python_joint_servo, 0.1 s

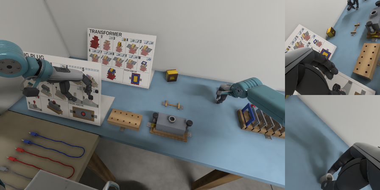R joints 71 25 -82 44 58 -39 31, 673 -263 27, 0 0 -100, 100 0 0, 6, tips 15 32 125, 15 63 125, 6 44 74. L joints 108 93 -107 130 82 -51 9, 380 334 209, 0 0 -100, -86 50 0, 37, tips 15 -21 124, 24 -73 125, 7 -73 125. Torso joints 381. Base. Head 15 48. Camera 121 21 576, 65 17 -74, 26 -97 0
right.servo_j([1.234, 0.429, -1.437, 0.761, 1.008, -0.685, 0.540])
right.gripper.move(0.006)
right.move_thumb(0.015, 0.032, 0.125)
right.move_index(0.015, 0.063, 0.125)
right.move_middle(0.006, 0.044, 0.074)
left.servo_j([1.884, 1.630, -1.865, 2.271, 1.433, -0.898, 0.151])
left.gripper.move(0.037)
left.move_thumb(0.015, -0.021, 0.124)
left.move_index(0.024, -0.073, 0.125)
left.move_middle(0.007, -0.073, 0.125)
torso.move(0.381)
base.move(0.000, 0.000, 0.000)
head.move(0.263, 0.838)

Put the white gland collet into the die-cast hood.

right.servo_j([1.238, 0.435, -1.436, 0.775, 1.005, -0.693, 0.546])
right.gripper.move(0.000)
right.move_thumb(0.016, 0.045, 0.121)
right.move_index(0.017, 0.051, 0.121)
right.move_middle(0.006, 0.044, 0.072)
left.move_thumb(0.015, -0.020, 0.124)
